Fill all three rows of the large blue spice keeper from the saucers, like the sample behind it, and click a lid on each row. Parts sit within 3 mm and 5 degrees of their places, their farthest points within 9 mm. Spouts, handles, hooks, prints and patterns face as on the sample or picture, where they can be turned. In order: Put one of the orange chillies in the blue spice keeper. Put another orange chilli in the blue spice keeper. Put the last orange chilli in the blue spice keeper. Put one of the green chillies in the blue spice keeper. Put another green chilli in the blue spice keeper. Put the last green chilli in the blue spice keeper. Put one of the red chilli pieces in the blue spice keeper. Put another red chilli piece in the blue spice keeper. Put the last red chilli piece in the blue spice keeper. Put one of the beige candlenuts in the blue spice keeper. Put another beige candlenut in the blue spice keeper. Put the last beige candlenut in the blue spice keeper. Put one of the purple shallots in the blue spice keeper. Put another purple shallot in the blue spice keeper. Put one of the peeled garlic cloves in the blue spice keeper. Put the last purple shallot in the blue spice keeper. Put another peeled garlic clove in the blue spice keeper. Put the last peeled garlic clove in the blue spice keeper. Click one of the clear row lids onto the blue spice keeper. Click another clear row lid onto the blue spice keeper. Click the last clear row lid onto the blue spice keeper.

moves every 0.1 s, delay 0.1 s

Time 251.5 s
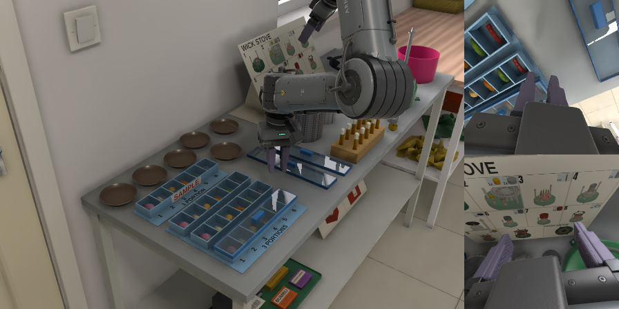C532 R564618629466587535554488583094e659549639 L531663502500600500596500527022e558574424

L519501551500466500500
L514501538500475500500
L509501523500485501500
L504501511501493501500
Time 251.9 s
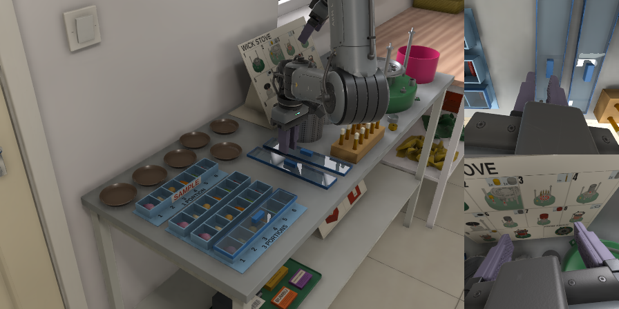C532 R564618629466587535554487583094e659549639 L540663525501600499570500571022e554583439

L500501503501497500500
hold
hold
hold
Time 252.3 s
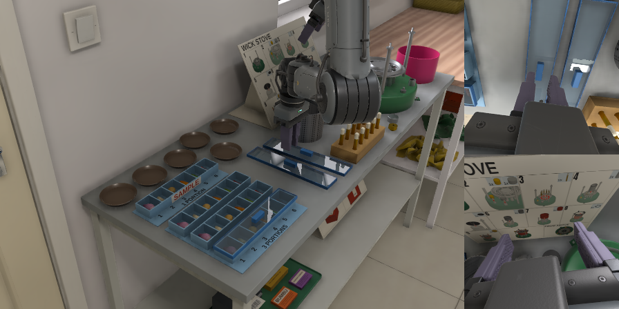C532 R564618629466587535554488583094e659549639 L541663528500600500565500576022e553584441

hold
hold
L501503498
L502507497500499500500
L504514495500497500500
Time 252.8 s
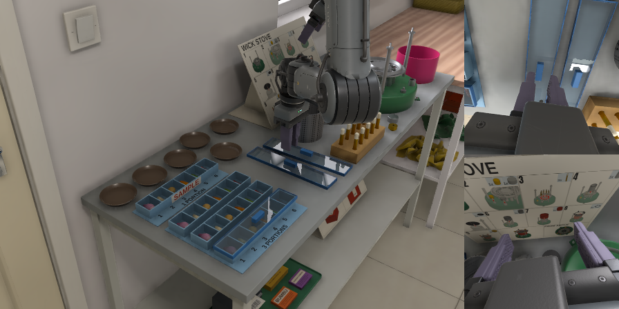C532 R564618629466587535554488583094e659549639 L541664527500600500565500576022e553584441

L504521495500497500500
L502524496
L501523499
L500517500
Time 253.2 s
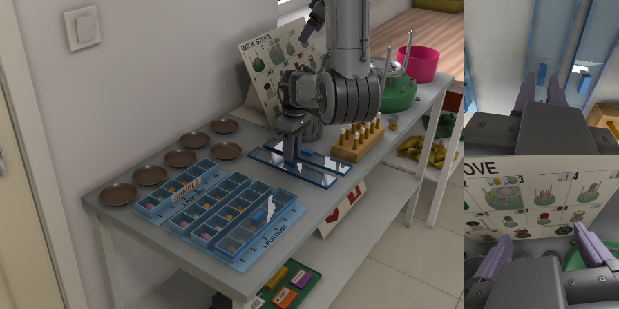C532 R564618629466587535554488583094e659549639 L542673525500600500563500578022e553585442

L500509500
L500503500
L500501500
hold
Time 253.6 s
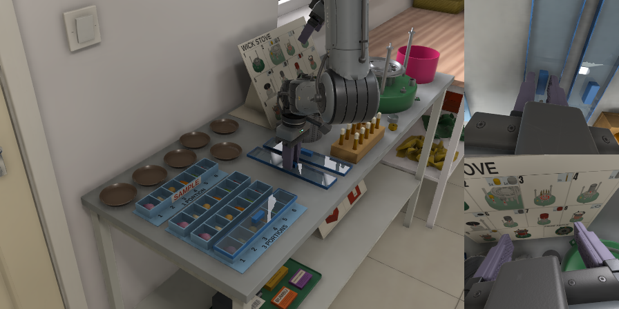C532 R564618629466587535554488583094e659549639 L542677525500600500563500578022e553585443

L500500500500500500478
hold
hold
hold
hold
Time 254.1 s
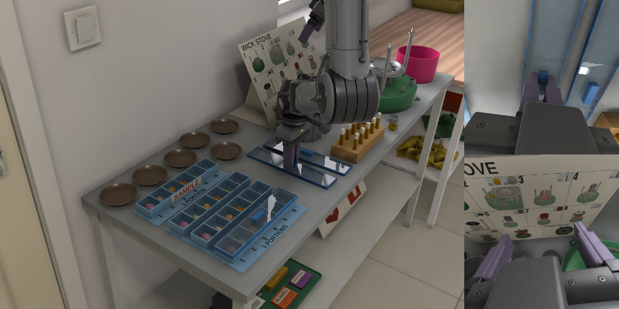C532 R564618629466587535554488583094e659549639 L542677525500600500563500578012e553585443

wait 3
L500498500
L500495500
L500488500
L500480500
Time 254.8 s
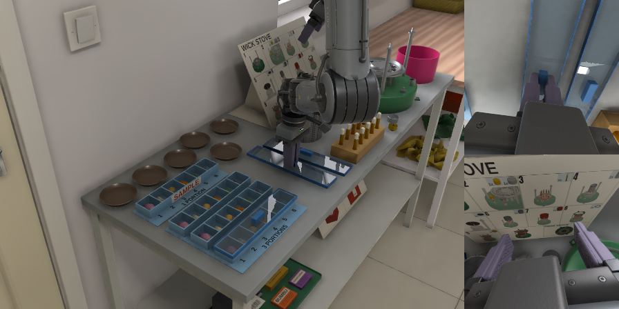C532 R564618629466587535554488583094e659549639 L542674525500600500563500578012e553585442

L500475500
L499474499
L496476495499504500500
L491479489500509500500
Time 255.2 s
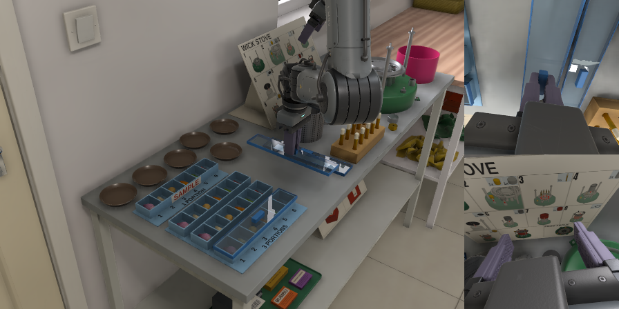C532 R564618629466587535554488583094e659549639 L542663524500600500565500576012e553583438

L483486478501519499500
L475493467501528499500
L467497457501536499500
L460499449500542500500e540492506
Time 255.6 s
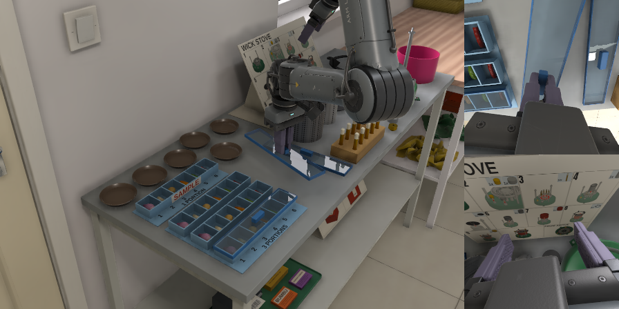C532 R564618629466587535554488584094e659549639 L533659514502600502586498552012e562579433

L459501444500545500500e527500517
L458501443500546499500e507509521
L460502445499545498500e483511509
L462505449499542498500e463504486
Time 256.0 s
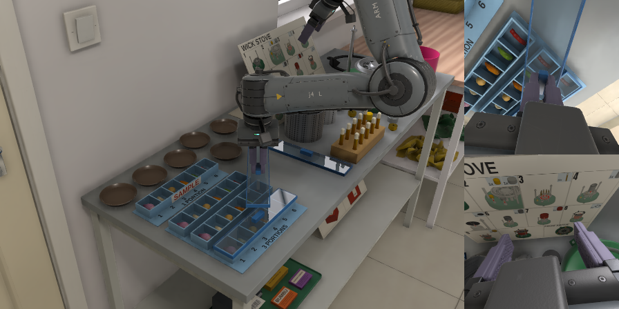C532 R564618629466587535554488583094e659549639 L514660487504600500598496478012e572580439

L467508457499535499500e460496473
L475509468500526499500e468491474
L486508482500516499500e481493483
L493505492500507500500
